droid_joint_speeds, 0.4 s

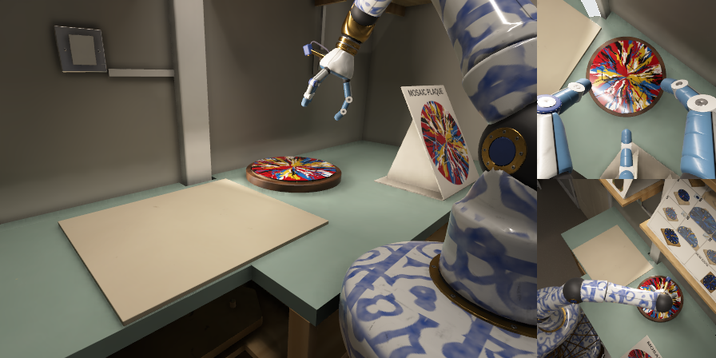R joints 32 36 -12 67 31 73 36, 572 -286 212, 34 23 -91, 11 -97 -20, 108, tips 0 -62 146, 54 30 147, -54 31 147. Torso joints 523. Base. Camera 29 421 294, 68 -66 -32, -69 -72 1

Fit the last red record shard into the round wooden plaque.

done
